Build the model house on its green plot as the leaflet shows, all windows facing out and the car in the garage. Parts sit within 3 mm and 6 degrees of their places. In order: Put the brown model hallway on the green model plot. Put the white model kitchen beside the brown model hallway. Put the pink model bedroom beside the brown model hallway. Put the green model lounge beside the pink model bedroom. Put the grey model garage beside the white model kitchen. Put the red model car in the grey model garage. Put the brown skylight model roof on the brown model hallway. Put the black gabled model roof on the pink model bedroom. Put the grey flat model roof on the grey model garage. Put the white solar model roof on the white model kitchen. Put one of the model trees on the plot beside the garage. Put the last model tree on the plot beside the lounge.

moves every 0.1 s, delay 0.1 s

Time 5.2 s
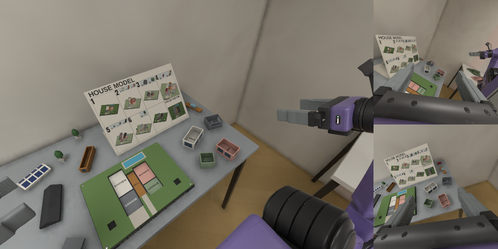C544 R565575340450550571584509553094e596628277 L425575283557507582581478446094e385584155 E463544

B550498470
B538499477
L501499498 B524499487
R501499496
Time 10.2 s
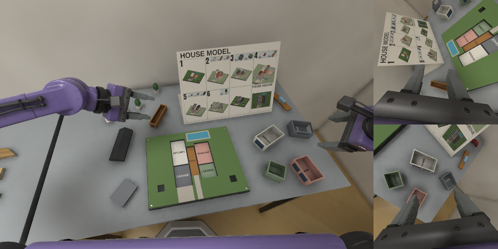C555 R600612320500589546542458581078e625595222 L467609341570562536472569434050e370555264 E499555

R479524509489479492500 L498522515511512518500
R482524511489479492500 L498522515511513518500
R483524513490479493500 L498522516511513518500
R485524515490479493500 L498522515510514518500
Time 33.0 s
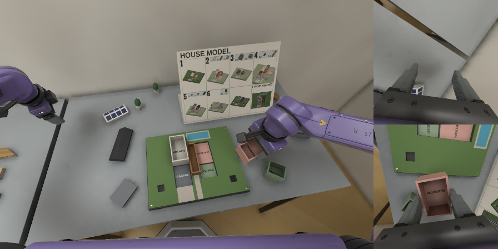C555 R552635319499599513454488588059e624570267 L372631354483594531451465580076e366559256 E499555

R474500504498476498500
R474500504498476498500
R474500504498476498500
R474501504497476498500
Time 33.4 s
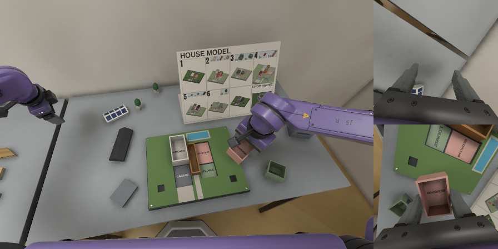C555 R544635320499599510432491573059e619567277 L372631354483594531451465580076e366559256 E499555

R474502505497476498500
R474503504497475499500
R474503504497475499500
R474504504498476499500e478499523
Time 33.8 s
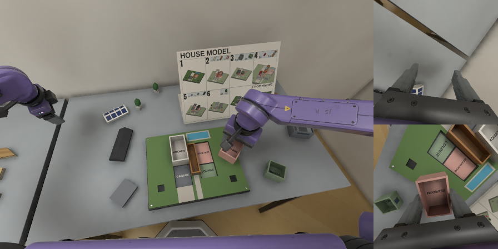C555 R535636321499600506415495552059e613564285 L372631354483594531451465580076e366559256 E499555

R474506504498476499500
R474507504498476499500
R474508505498476499500
R474508504498476499500
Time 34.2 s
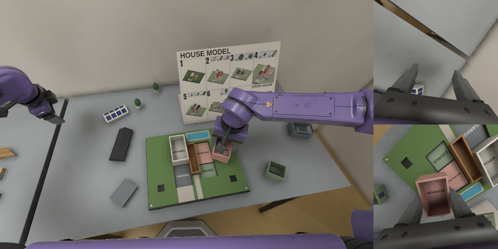C555 R527638323499600503404498527059e605564293 L372631354483594531451465580076e366559256 E499555

R474509505498476499500
R475509504499476499500
R476509504499477500500
R480510504499481500500
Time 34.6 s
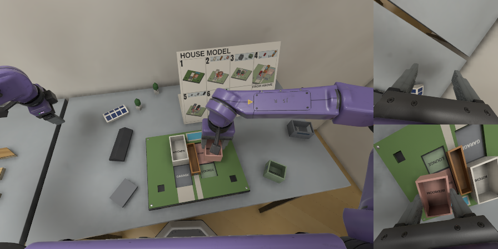C555 R519641324500600501400500500059e597564299 L372631354483594531451465580076e366559256 E499555

R484511503499485500500
R490511502500490500500
R495510500
hold
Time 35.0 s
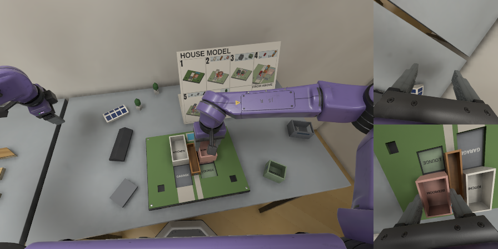C555 R513644325500600500401500484059e591565303 L372631354483594531451465580076e366559256 E499555

R500503500
hold
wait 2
R499500499
R498501499
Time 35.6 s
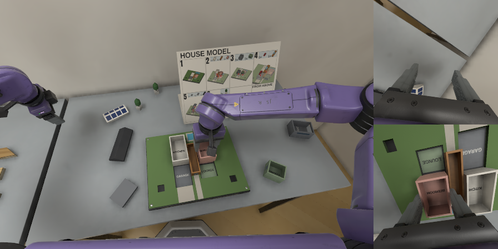C555 R513646325500600501401500483059e590565303 L372631354483594531451465580076e366560256 E499555

R497501499
hold
R498502500
hold
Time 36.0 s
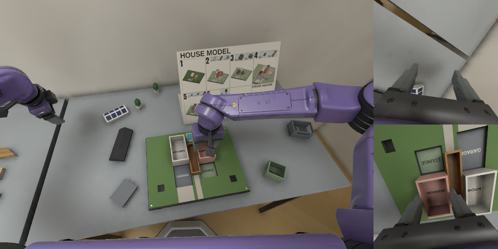C555 R512646325500600501401500483059e590565304 L372631354483594531451465580076e366560256 E499555

R500504500
R500504500
R500504499
hold
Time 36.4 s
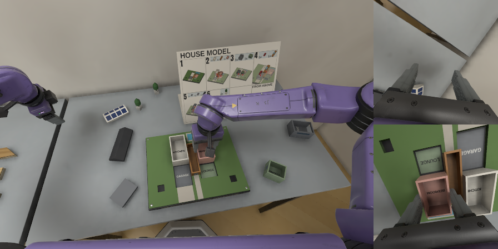C555 R512647325500600501401500483059e589566304 L372631354483594531451465580076e366560256 E499555

hold
hold
R500501500
R500503500
R500504500
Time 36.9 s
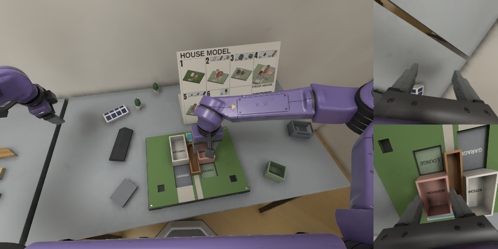C555 R512648325500600501401500483059e589566304 L372631354483594531451465580076e366560256 E499555

R500503500500500500510
R500501500500500500509
hold
hold
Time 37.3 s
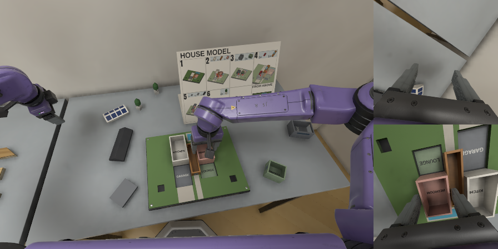C555 R512649325500600501401500483068e589567304 L372631354483594531451465580076e366560256 E499555

hold
R500496500
R501491500
R505482499500501500500
R512476497501503500510
R524474493503507501500e531491481
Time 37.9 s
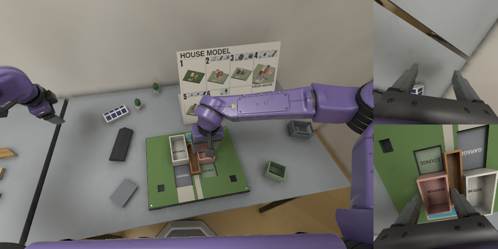C555 R513646325500600501401500483068e590566304 L372631354483594531451465580076e366560256 E499555

R537476490506510502500
R550483488509514503500
R559489487511516504500
R564495487510518504500
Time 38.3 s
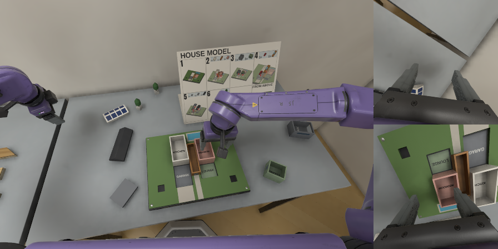C555 R523639323498600506400499493078e602563296 L372631354483594531451465580076e367560256 E499555

R567498487507520503500
R568500485502520501500
R569501482497520499500
R568504477492519498500
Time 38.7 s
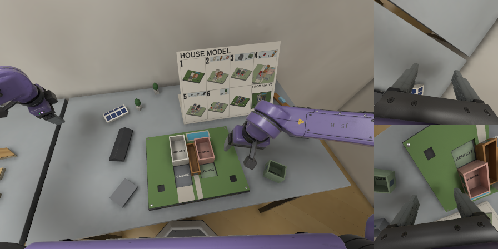C555 R543637319496599516401494513078e620566275 L372631354483594531451465580076e366560257 E499555

R566508472489518498500
R560512471488517499500
R553513474489515500500
R540512481492511500500
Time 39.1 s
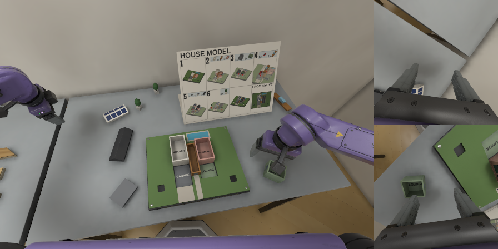C555 R565639311500600507406497533078e629574254 L372631354483594531451465580076e366560256 E499555

R528510488495508500500
R515506494
R507503497
R503501499
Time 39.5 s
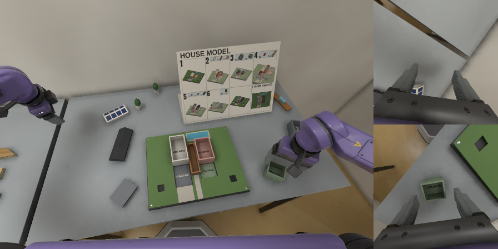C555 R575642306499600501410499543078e630580242 L372631354483594531451465580076e366560257 E499555

hold
hold
hold
R500504500
R500510500
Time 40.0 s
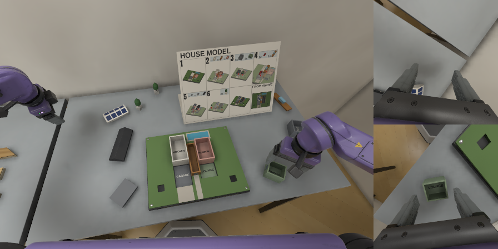C555 R576643306500600500410500544078e630580242 L372631354483594531451465580076e366560256 E499555

R500519501
R500526501
R501526501
R501521500
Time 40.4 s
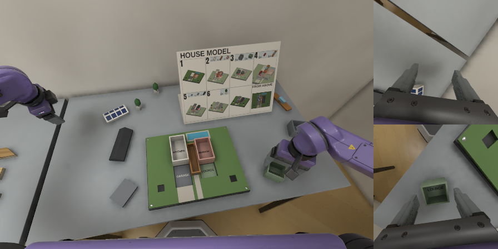C555 R576649306500600500410500544078e630580243 L372631354483594531451465580076e366559257 E499555

R500512500
R500506500
hold
R500500500500500500474
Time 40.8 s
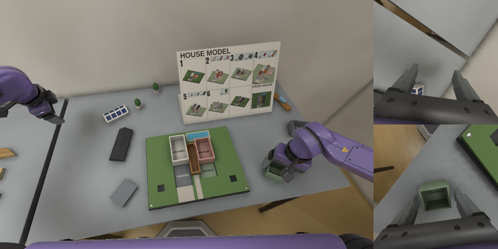C555 R576653306500600500410500544078e630579244 L372631354483594531451465580076e366559257 E499555

hold
hold
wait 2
R500497500500501500500
R499493500500502500490
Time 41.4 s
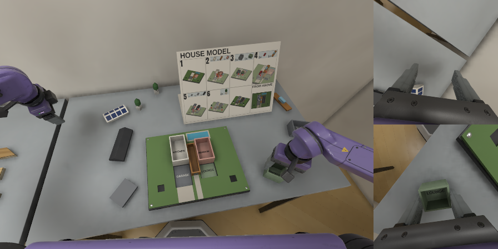C555 R576653306500600500410500544059e630579244 L372631354483594531451465580076e366560256 E499555

R497488498500505500500
R493484497500509500500
R490482495500515499500
R486481496501519499500
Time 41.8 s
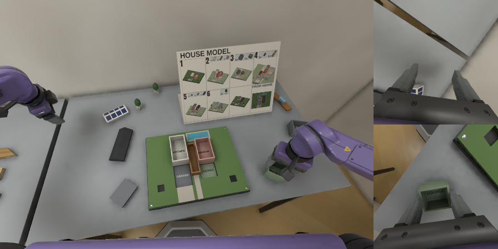C555 R575650306500600500412500548059e630579244 L372631354483594531451465580076e366560256 E499555

R485481499501522500500
R484482503502524500500
R484485508502525501500
R484487512503525501500
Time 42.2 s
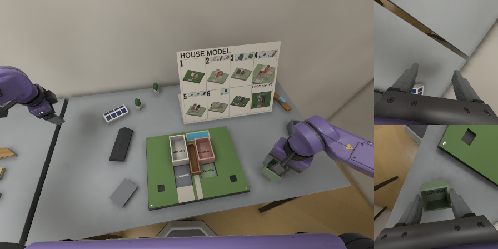C555 R571644305500600501425499567059e630578246 L372631354483594531451465580076e366559257 E499555

R483490514503525501500
R482491514503525501500
R480493514503525501500
R479495513503525502500
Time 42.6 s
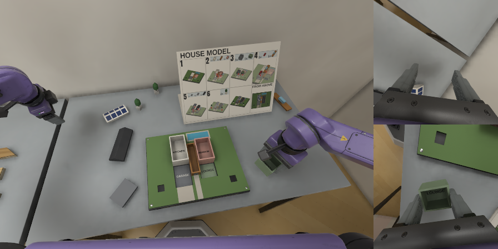C555 R565640309500600504447497585059e629574253 L372631354483594531451465580076e366559256 E499555

R477497511503524502500e494493525
R476498510503524503500e493495524
R475499508503525503500e491495525
R474500506503525503500
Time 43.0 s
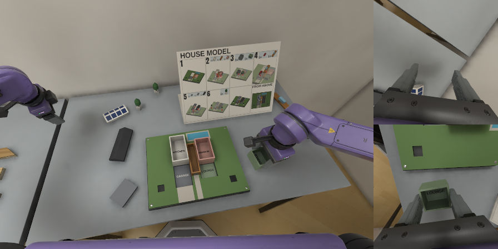C555 R558639313500600507472493596059e627571262 L372631354483594531451465580076e366560256 E499555

R473500504502525504500
R472500501501525504500
R472500499501525504500
R473500497500525504500
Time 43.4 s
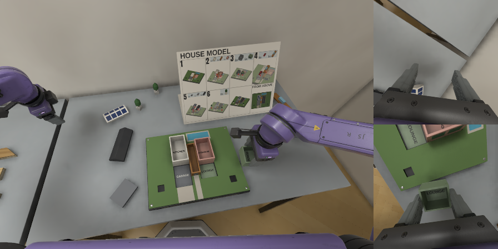C555 R550639315499599510500490599059e623569270 L372631354483594531451465580076e366560257 E499555

R473500495499525503500
R474499493499525503500
R475499490498524503500
R477500488498524503500
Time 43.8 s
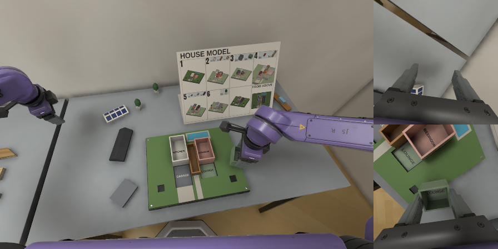C555 R541639313498599510528491596059e619568278 L372631354483594531451465580076e366560257 E499555

R479500487497524503500
R481500486497525502500
R482501484496525502500
R483501484497525501500
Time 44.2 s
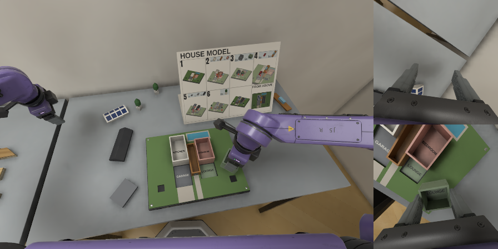C555 R534639310497600508553495585059e615568284 L372631354483594531451465580076e366560257 E499555

R485502484496525501500
R485502486497525501500
R485503490497525500500
R485504494497525500500
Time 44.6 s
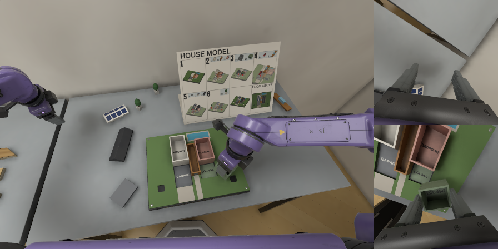C555 R529640305498600505574498567059e611569288 L372631354483594531451465580076e366560257 E499555

R483505499497524500500
R482505502498524500500
R481505505498524500500
R480506507499523500500e482512516
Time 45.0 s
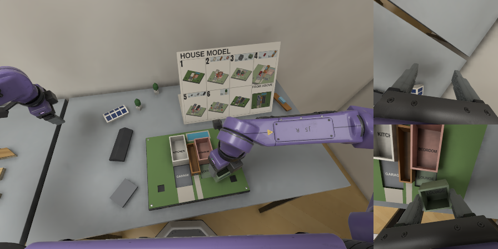C555 R523641303499600502590500544059e606571293 L372631354483594531451465580076e366560257 E499555

R483508508499520500500
R486510507500516500500
R491509505500510500500
R495508503
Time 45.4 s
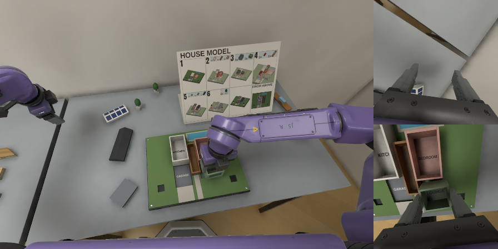C555 R518643306499600501598500522059e600574298 L372631354483594531451465580076e366559256 E499555

R498505501500502500500
R500503500
hold
hold
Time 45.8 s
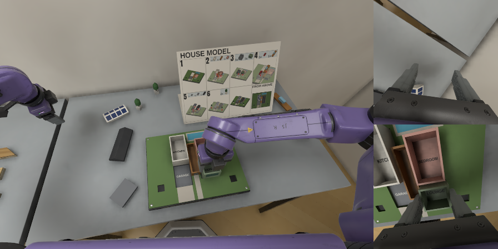C555 R516645306500600501599500517059e599575299 L372631354483594531451465580076e366559256 E499555

hold
R499500501
R497501503
R497502503500500499500
R497502503
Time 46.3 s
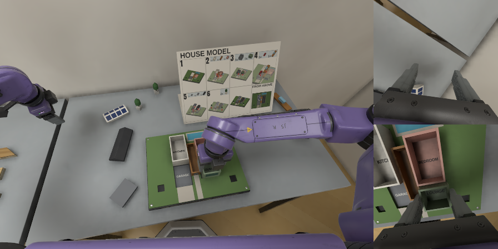C555 R516646307500600501599500517059e599575299 L372631354483594531451465580076e366560256 E499555

R498502501
R499502501
R500504500
R500504500
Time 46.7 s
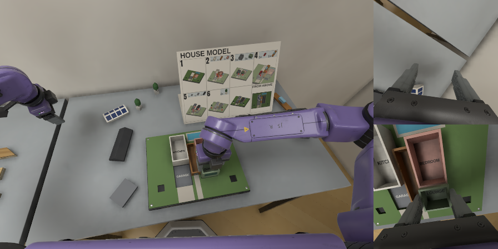C555 R515646307500600501599499517059e597576300 L372631354483594531451465580076e366559256 E499555

R500504500
hold
hold
hold
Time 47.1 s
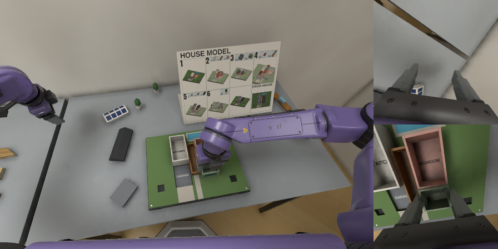C555 R515648307500600501599499517059e597576300 L372631354483594531451465580076e366559256 E499555

R500501500
R500503500
R500504500500501501500
R500503500500501501510
R501502500500500501509
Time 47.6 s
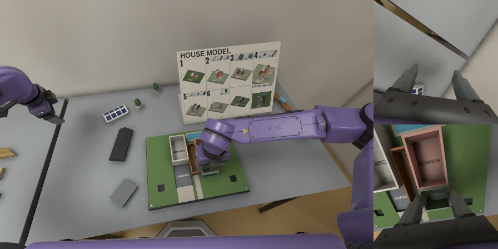C555 R515649307500600501599500517059e597577300 L372631354483594531451465580076e366560256 E499555

hold
hold
R500499499
R500495499
R500490500
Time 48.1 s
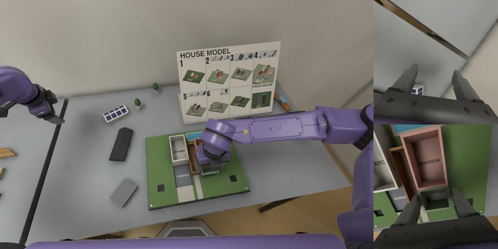C555 R516649307499600501599500517068e598577300 L372631354483594531451465580076e366559256 E499555

R503481502500499500500
R508474504501497500510
R519472509501494500500
R532475514502489500500
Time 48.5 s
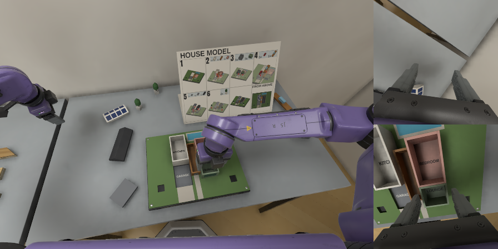C555 R516644308499600501598500518078e599574299 L372631354483594531451465580076e366559256 E499555

R545483521504484500500
R555491526506481500500
R561497528508479499500
R563499529509478499500
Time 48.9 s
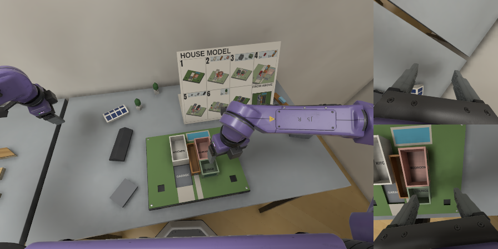C555 R529638314499600505595500532078e609570290 L372631354483594531451465580076e366560256 E499555

R564499530509478497500
R564499530509478495500
R565500530508478494500
R566500530506477493500
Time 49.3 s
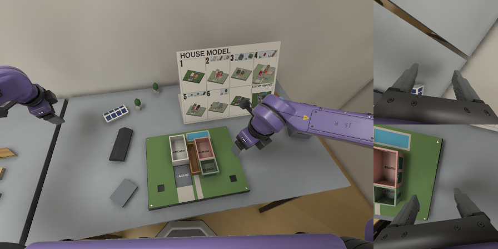C555 R549637323498599514584494554078e621570274 L372631354483594531451465580076e366560257 E499555

R566500529503477492500
R567500529500477492500
R566500528497477493500
R565501527494478494500
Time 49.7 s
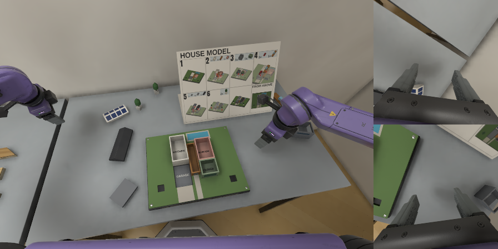C555 R570637333502598519567485573078e626571263 L372631354483594531451465580076e366560257 E499555

R564502526491478496500
R563504525490478498500
R563506525490478499500e496499513
R562508526491478500500e494499517
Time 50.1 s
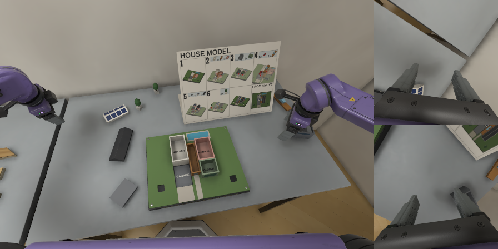C555 R591638341503599511546489588078e627571261 L372631354483594531451465580076e366560256 E499555

R558510524493479501500e493500519
R551511521494481501500
R539509516497485501500
R527506511498490500500
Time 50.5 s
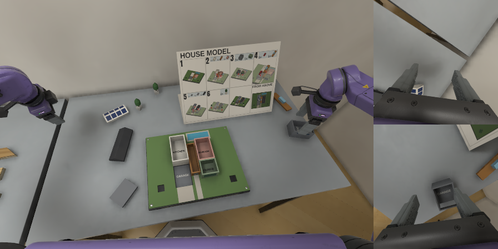C555 R610641349500600502525498597078e625571267 L372631354483594531451465580076e366560256 E499555

R514503507
R506501503
R502500501500499500500
hold
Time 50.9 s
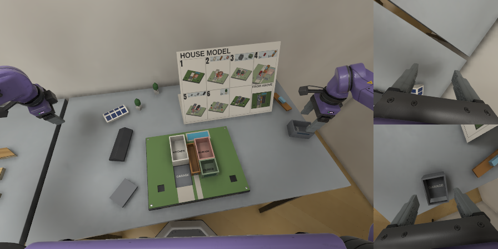C555 R617642352500600500516500599078e623571270 L372631354483594531451465580076e366560256 E499555

hold
hold
R500505500
R500510500
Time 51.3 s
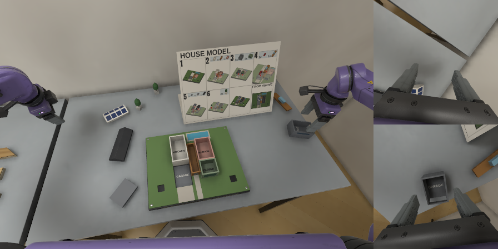C555 R617642352500600500515500599078e623571270 L372631354483594531451465580076e366560256 E499555

R500519500
R500526500
R500526499
R500521499
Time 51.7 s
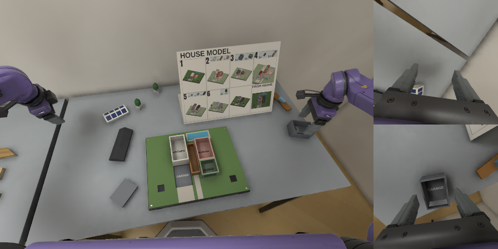C555 R617649352500600500516500599078e623572271 L372631354483594531451465580076e366559256 E499555

R500512500
hold
hold
R500500500500500500474
